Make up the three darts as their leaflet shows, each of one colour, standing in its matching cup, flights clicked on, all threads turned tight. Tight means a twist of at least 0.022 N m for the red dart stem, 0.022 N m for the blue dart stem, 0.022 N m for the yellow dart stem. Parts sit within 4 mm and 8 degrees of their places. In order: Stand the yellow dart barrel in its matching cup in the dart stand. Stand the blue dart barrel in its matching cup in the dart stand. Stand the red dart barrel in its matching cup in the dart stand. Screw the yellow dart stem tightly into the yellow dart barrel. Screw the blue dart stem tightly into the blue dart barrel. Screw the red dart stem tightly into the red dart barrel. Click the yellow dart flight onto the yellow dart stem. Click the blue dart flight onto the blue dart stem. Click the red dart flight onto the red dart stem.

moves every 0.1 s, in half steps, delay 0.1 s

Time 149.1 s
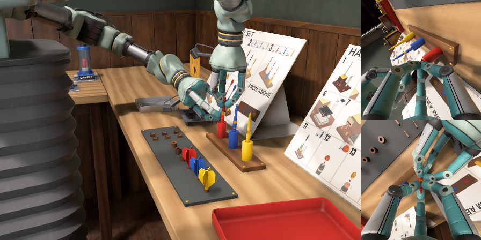C519 R527568483494599508578499562004t500491647i509505648m491505648e507488414 L523578487557537427477593530000t500508647i507497647m493497646e427526546

Rt500511494i487491491m515492490
Rt500510495
R497496497500508500500m513493492
R497496497497548503500
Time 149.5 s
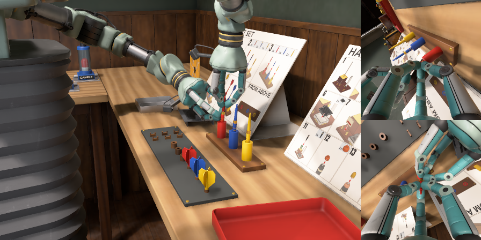C519 R527568483494599508576499565001t500492646i508504646m492504646e507488414 L523578487557537427477593530000t500508646i507497647m493497646e427526546

R497496497494596508500
R498496496491636511500
R498496496492656514500
R498496496492664514500
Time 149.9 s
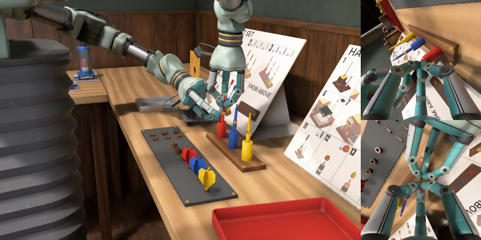C519 R527568483494600508595503531001t500492646i508504646m492504646e506488414 L523578487557537427477593530000t500508646i507497647m493497646e427526546

R498496496492666514500e498500506
R498496496490666512500
R498496496490666512500
R498496496490666512500
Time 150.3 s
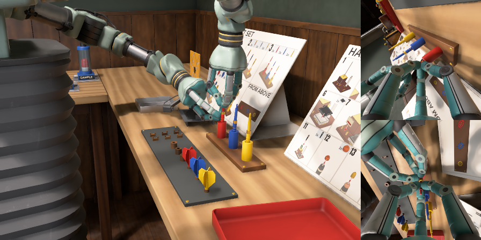C519 R527568483494599508584510447001t500492646i508504646m492504646e506488414 L523578487557538427477593530000t500508646i507497647m493497646e427526546

R497496497492666514500
R498496496492666514500
R498496496492666514500
R498496496492666514500 Lt500497498
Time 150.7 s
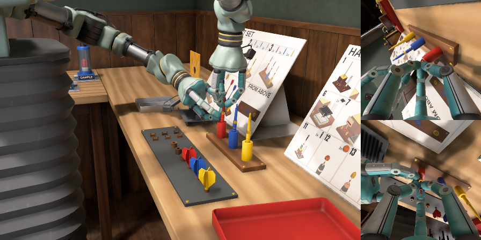C519 R527568483494599508499508400001t500492646i508504646m492504646e506488414 L523578487557537427477593530000t500508646i507497647m493497646e427526545

R498496496492666514500
R498496496490666512500
R498496496490666512500
R497496497492664514500
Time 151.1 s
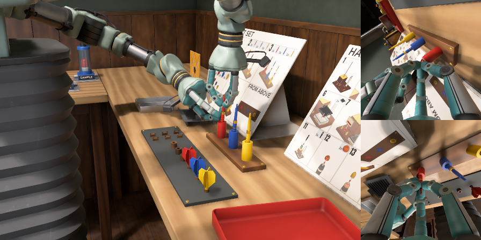C519 R527568483494599509429502430001t500492646i508504646m492504646e507488414 L523578487557537427477593530000t500508646i507497647m493497646e427526545

R498496496492664514500
R498496496492666514500
R498496496490666515500
R497496497490666515500e494498513
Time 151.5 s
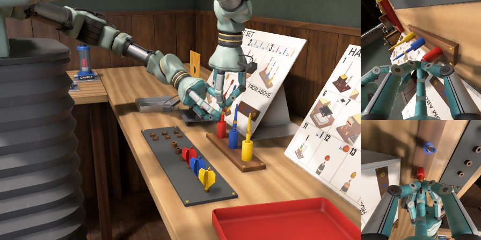C519 R527568483495600508403493522001t500492646i508504646m492504646e507488414 L523578487557537427477593530000t500508646i507497647m493497646e427526545

R497496497492666514500
R497496497492666514500
R497496497492666514500
R498496496492666514500
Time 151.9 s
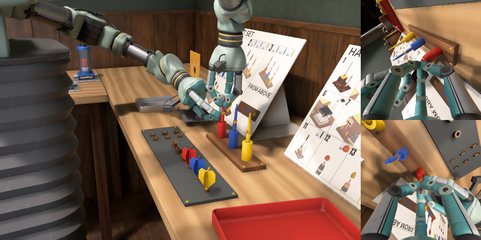C519 R527568483494599508447490584001t500492646i508504646m492504646e506487415 L523578487557537427477593530000t500508646i507497647m493497646e427526546

R498496496492654514500t500507496i490495494m510495494
R498496496494600508500t500502499i497498498m503498498
R498496496497540503500t500499500i501500500m499500500
R497496497500502500500t500498500i502501500m498501500
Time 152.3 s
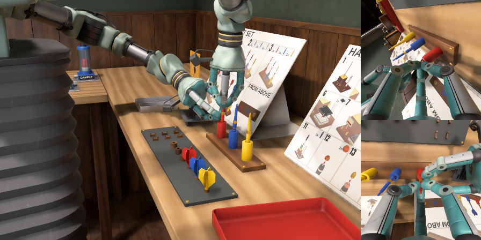C519 R527568483494599508526493596002t500491646i508504646m492504646e506487415 L523578487557537427477593530000t500508646i507497647m493497646e427526546

Rt500497500i503501500m497501500
Rt500497500i503501500m498501500
R500498497i502501500
Ri501501500m499501500
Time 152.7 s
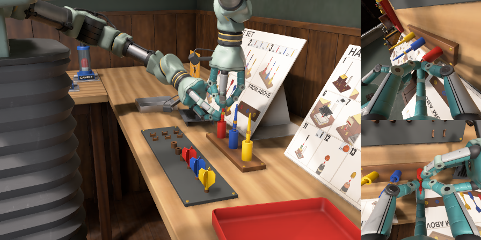C519 R526568483494600508527494596008t500488646i511505646m489506647e506487415 L523578487557537427477593530000t500508646i507497647m493497646e427526546

Rt500499500i501501500m499501500
R498498496501492498500t500499500 Lt500496498
R498498496504452495500m499501500
R498498496506404492500
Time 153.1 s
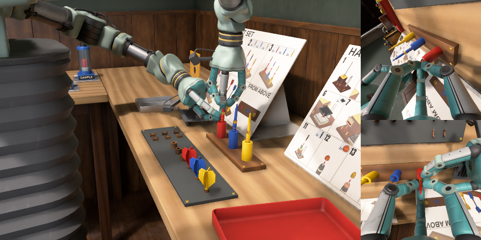C519 R527568483494599508525493597011t500486646i512507646m488507647e506487415 L523578487557537427477593530000t500508646i507497647m493497646e427526545

R498498496507366488500
R498498496507348488500
R497498497508342486500
R498496499508338486500
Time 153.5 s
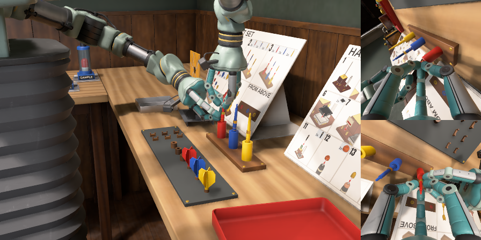C519 R527568483494599508468490594012t500486646i512507646m487507647e506487415 L523578487557537427477593530000t500508646i507497647m493497646e427526546

R497496497508338486500
R498496496508338486500
R498498496510338488500
R498498496510338488500
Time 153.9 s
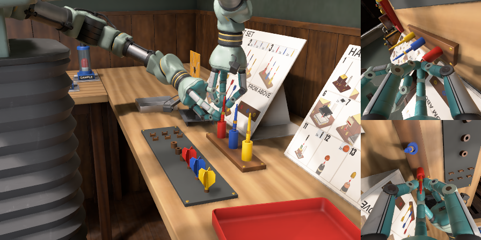C519 R527568483494600508404493526012t500486646i512507646m487507647e506487415 L523578487557537427477593530000t500508646i507497647m493497646e427526545

R498498496510338488500
R497496497510338485500
R497496497510338485500
R498496499508338486500
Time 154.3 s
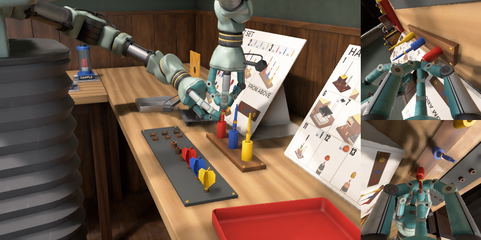C519 R527568483494599508412499452012t500486646i512507646m487507647e506487415 L523578487557537427477593530000t500508646i507497647m493497646e427526546

R500498497508338486500
R500498497510338488500
R498498496510338488500 L501498496
R498496496510338488500 L501498493
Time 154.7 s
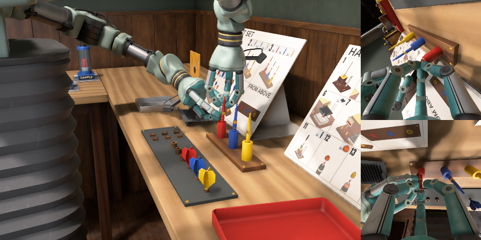C519 R527568483494600508492508401012t500486646i512507646m487507647e506488415 L523578487557537427477593530000t500508646i507497647m493497646e427526545

R498498496508340486500 L502498491
R498498496508340486500 L503498490
R498498496508338486500
R498498496510338488500
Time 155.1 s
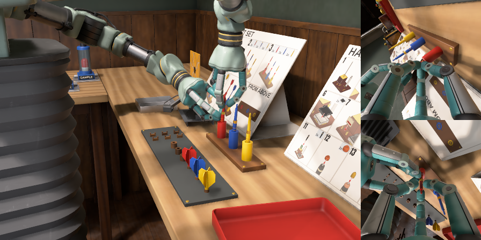C519 R526568483494600508571509430012t500486646i512507646m487507647e506488415 L523578487557537427477593530000t500508646i507497647m493497646e427526545

R500498497510338488500
R500498497510338488500t500504500i496498500m504498500
R500498497510338488500t500505500 L502498491
R498498496508346486500t500505500i496498500m505497500
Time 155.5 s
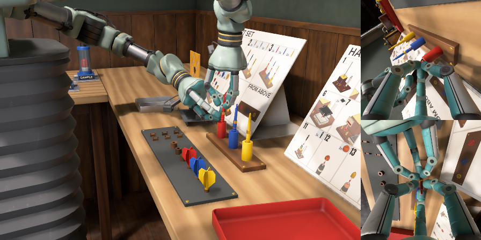C519 R527568483494599508600506499011t500487647i512506647m488507647e506488414 L523578487557537427477593530000t500508646i507497647m493497646e427526545

R498498496508386491500t500505500i495498500m505497500
Rt500505500i495498500m501500499
R500498497501472498500t500502499i497498498m505498497
Rt500505496i493495494m511495493
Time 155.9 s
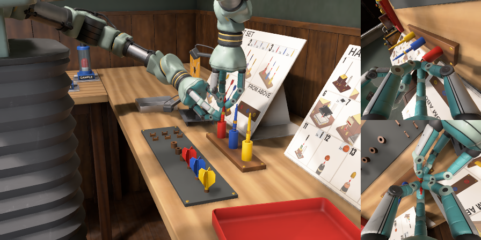C519 R526568483494599508578499562003t500492647i508505648m490505648e507488414 L523578487557537427477593530000t500508646i507498647m493497646e427526545

R500498497t500507495i491493493m513494493
Ri491494494
R498496496500508500500m511495494
R498496496497550503500i491495495
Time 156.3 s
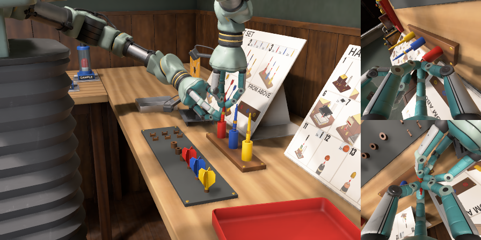C519 R527568483494600508576499565002t500492646i508504646m491504647e506488415 L523578487557537427477593530000t500508646i507498647m493497646e427526545

R498496496495598506500
R498496496494638511500
R498496496493656512500
R498496496492662514500t500508496i488495493m513493493
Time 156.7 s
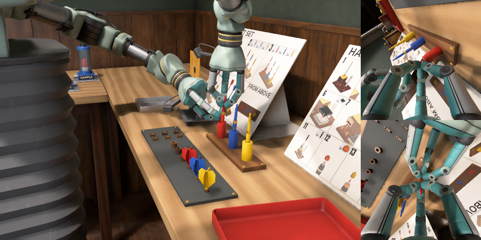C519 R527568483495600508595503531001t500492646i508504646m491505647e506488414 L523578487557537427477593530000t500508646i507498647m493497646e427526545

R498496496492664514500t500509495i487494492m514492492
R498496496492666514500i486494492
R498496496492666514500
R498496496492666514500t500509495e497500510
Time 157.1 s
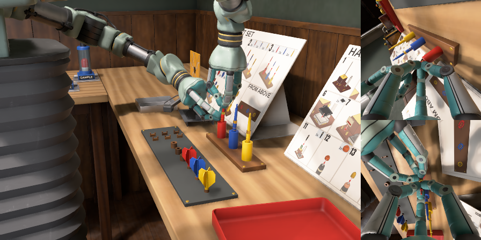C519 R526568483494600508584509447001t500493646i508503646m492505647e507488414 L523578487557537427477593530000t500508646i508498647m493497646e427526545

R498496496492666514500i485495491
R498496496492666514500
R498496496492666514500
R498496496492666514500 Lt500497498
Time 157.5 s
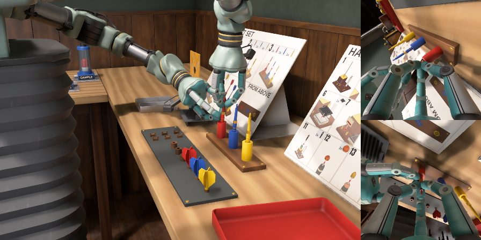C519 R527568483494600508500508400001t500493646i508503646m492504647e506488414 L523578487557537427477593530000t500508646i508498647m493497646e427526545

R498496496492666514500 Lm503501498
R498496496492666514500
R497496495492666514500
R497496495490666515500i484496492m512491492
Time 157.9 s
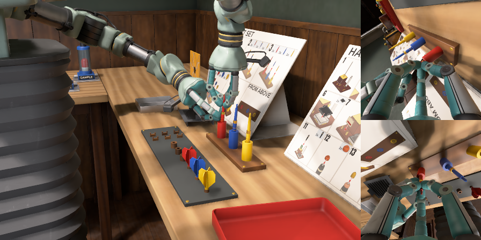C519 R527568483495599508429502429001t500492646i509503646m493505647e506488414 L523578487557537427477593530000t500508646i508498647m493497645e427526545

R498496496490666515500 Lm504501499
R498496496490666515500i483499492m511489492
R497496497492666514500
R495496496492666514500t500508496i484502493m507489494
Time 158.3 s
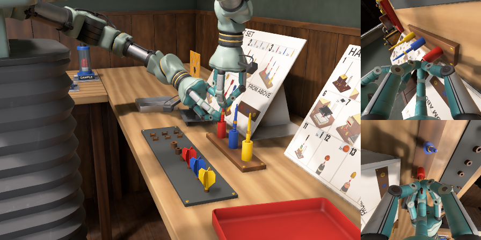C519 R527568483494599508401493511001t500492646i509501646m494506646e506488414 L523578487557537427477593530000t500508646i508498647m493497646e427526545

R495496496492666514500t500507496i486503494m506488494
R498496496492666514500t501508496i484503493m507487493
R500496497492666514500t501509495i483503492m509486492
R500496497492666514500t501510495i483502492m510485491
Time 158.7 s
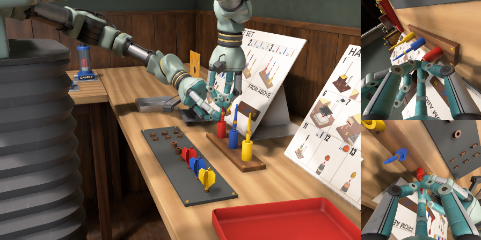C519 R526568483494599508447490584001t500492646i508501646m493506647e507488414 L524578487557537427477593530001t500509646i508498647m492497647e427526545

R498498496492654514500t500507496i489498494m509491493 Lt500492497i489504494m510505495
R498498496494600508500t500502499i496500498m503496498 Lt500491496i487506493m511506493
R498498496497540503500t500499500i501500500m500501500 Lt500490496i486506492m513506492
R498498496500502500500t500498500i502502500m498501500 Lt500489496i485507492m514507492
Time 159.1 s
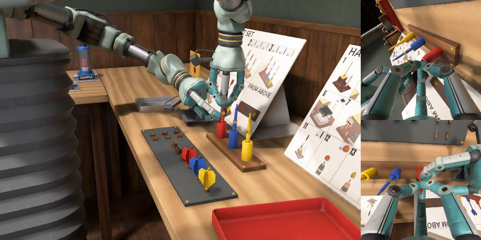C519 R527568483495600508529494596002t500492646i508502646m492507647e507488414 L524578487557538427477593530000t500507646i508497647m492497647e427526545

Rt500496500i503502500m497501500 Lt500489495i483508490m515507491
Rt500496500i503503500m496501500 Lt500488494i482509489m516508490
Rt500495500i504504500m496501499 Lt500488493i481510488m517509489
Ri502504501m497500500 Lt500487493i480510487m518509488
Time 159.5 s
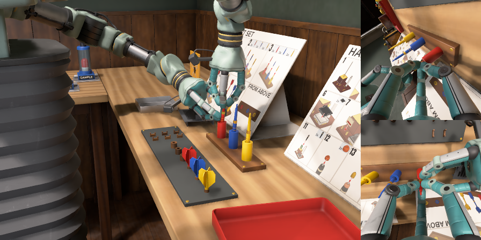C519 R527568483494600508526493596010t500488646i512504646m489509647e507488414 L524578487557538427477593530000t500505646i508497648m492496647e427526545

Lt500485492i478511486m519510487
R498492496t500495500i504504500m496501500 L500494497
R499474494t500493501i505504500m495502500 L492490507t500491495i484508490m515507491
R501452493500498500500i505503500m495502500 L483482517t500500498i494502495m505502496
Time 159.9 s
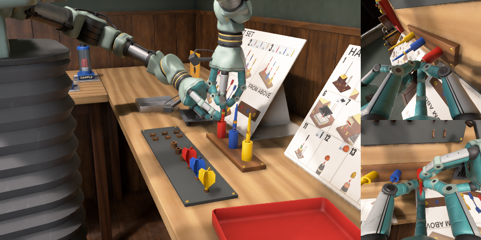C519 R527568483494600508526493596016t500484646i514507647m486509647e507488414 L524578487557538427477593530000t500505646i507497648m492496647e427526545

R498432486500492500500t500497500e496454492 L471470533t500507500i502498498m499498499
R494426475501480498500 L461458546t500498501i497501499m502500500
R483442448501448496500 L455446553t500495499i492504497m507503497
R474466420502414491500 L453440555t500487494i482510490m516509490
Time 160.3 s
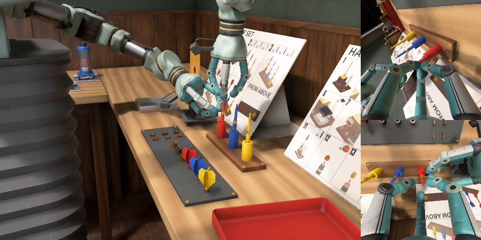C519 R527560481494599508523493597026t500479646i518510647m482511647e507482412 L521575491557538427477593530002t500508646i508496646m492495646e424523549

R466486396502384488500 L460444547t500486492i480512487m518511488
R461496382502368488500 L468452536t500493496i489507494m509506495
R458500377503360490500 L480468522t500498498i495503497m504502498
R456502375502358491500 Li495503497
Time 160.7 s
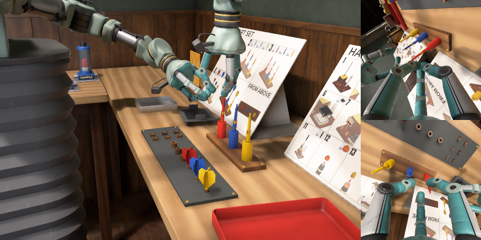C519 R522556466496600506462493592027t500478646i518510647m481511647e510474394 L514566500557538427477593530000t500506647i506496647m494496646e416516557

R456502375502356491500 Lt500497498m504502498
R456502375500358490500
R456502375499358492500
R456504375499358492500e485478403
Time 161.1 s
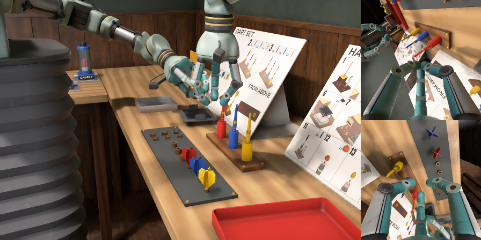C519 R516557446497600505408496539027t500478646i518510647m481511647e510471376 L513565501557538427477593530000t500508646i506496647m493496647e415515557

R460510381498356493500e484488408
R465518387498356493500e485508406 Li495502497
R472534398497356495500e490534413 Lt500497498
R480550407497358495500e493554420
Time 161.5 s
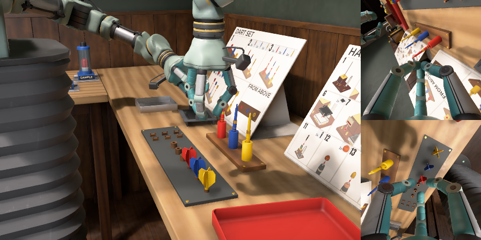C519 R510559428499600503407500464027t500478646i519510647m481511647e507471360 L513565501557538427477593530000t500508646i506496647m493496647e415515557

R489562422495366496500e496560438
R496568438497380497500e498560455
R501560454497402497500e501554470
R501550470498426499500e501542483
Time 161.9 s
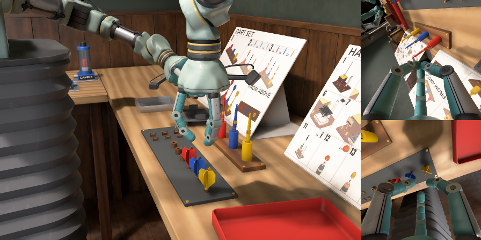C519 R509567417500600501447500415027t500478646i519510647m481511647e507478352 L513565501557538427477593530000t500508646i506496647m493496647e415516557

R501530483498454499500
hold
hold
hold
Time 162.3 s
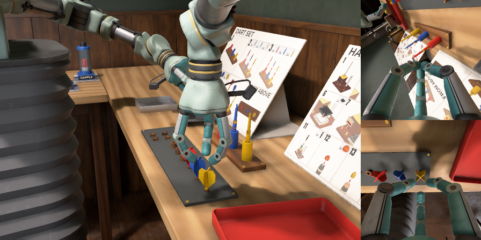C519 R509574413500600500477500403027t500478646i519510647m481511647e507483350 L513565501557538427477593530000t500508646i506496647m493496647e415516557

hold
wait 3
R497498503
L497498500
hold
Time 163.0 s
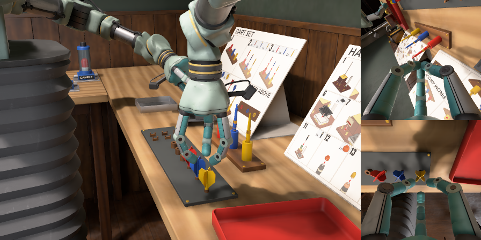C519 R509574413500600500478500403027t500478646i519510647m481511647e507483350 L513565501557538427477593530000t500508646i506496647m493496647e415516557

hold
L497496500
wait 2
R500520500
R500540500501500498500
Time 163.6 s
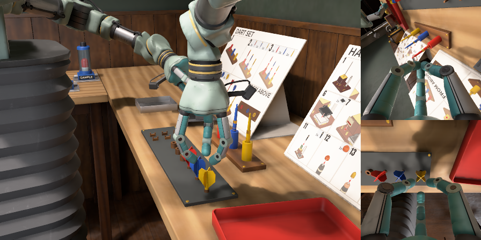C519 R509574413500600500477500403027t500478646i519510647m481511647e507483350 L513565501557538427477593530000t500508646i506496647m493496647e415516557

R500554500
R500550500
R500534500
hold
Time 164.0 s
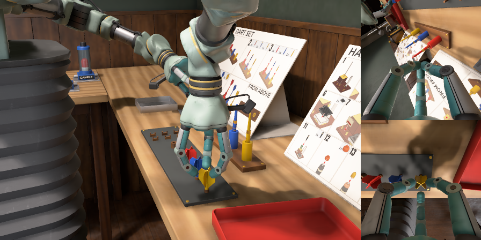C519 R510582413500600500477500403027t500478646i519510647m481511647e508487352 L513565501557538427477593530000t500508646i506496647m493496647e415516557

hold
Rt500504500i496498500m504498500
Rm505497500
Rt500504500i495498500
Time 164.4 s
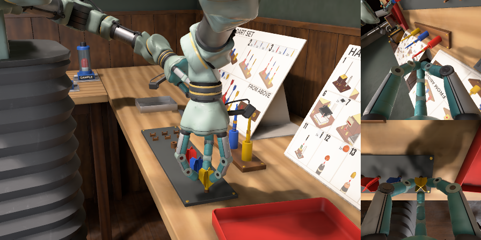C519 R510583413501600500477500403023t500480646i517510647m483510647e508489352 L513565501557538427477593530000t500508646i506496647m493496647e415516557

Rt500504500i495497500m505497500
Rt500504500i495497500m505497500
Rt500504500i495497500m505497500
Rt500504500i495497499m505497499 Lm505502498
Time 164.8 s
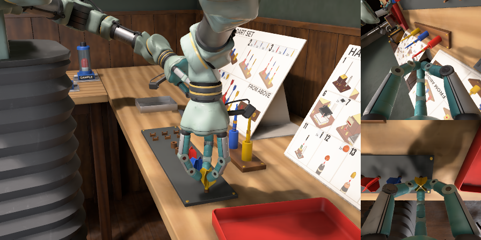C519 R510583413501600500477500403011t500485646i511507647m489506647e508489352 L513565501557538427477593530000t500508646i506496647m493496647e415516557

Rt500505500i495497499m505497499
Rt500503500i499499500m505497500
Rt500500499m504498500
Rt500503498i495496497m503499498
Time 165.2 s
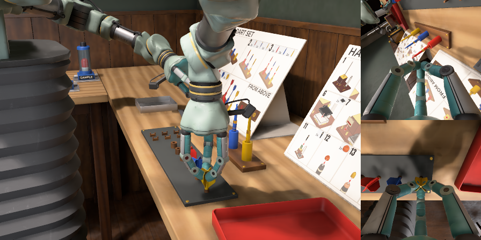C519 R510583413501600500477500403004t500488647i510507648m494503647e508489352 L513565501557538427477593530000t500508646i506496647m493496647e415516557

Rt500508496i489493493m507496494
Rt500512494i485490490m511494491
hold
Rm510495494
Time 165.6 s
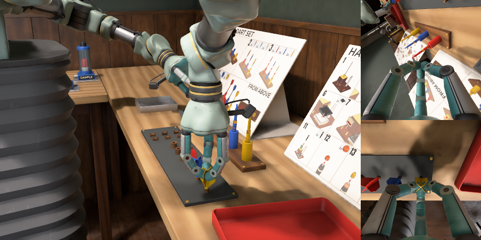C519 R510583413501600500477500403001t500489646i508506646m496502645e508489352 L513565501557538427477593530000t500508646i506496647m493496647e415516557

Rt500510495
hold
hold
R497486500
R497472500500498500500
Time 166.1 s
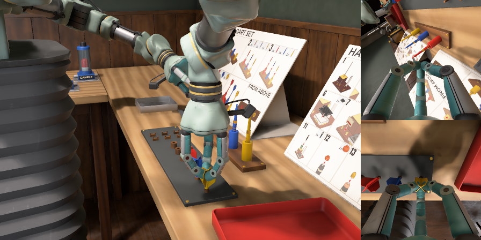C519 R510583413501600500477500403001t500489646i508506646m496502645e508489352 L513565501557538427477593530000t500508646i506496647m493496647e415516557

R496452505502494501500
R492436509503486500500
R489412520504476501500 Lt500496498
R490388528506468499500i486490491m509496494
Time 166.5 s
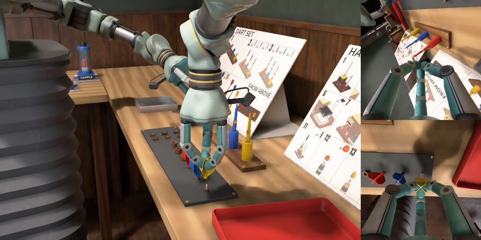C519 R509576414501600501482501402001t500489646i508506646m496502645e507485351 L513565501557538427477593530000t500508646i506496647m493496647e415516557

R494368539507458501500
R507362549508452499500
R537380566511446499500e497432536
R569406581511444499500
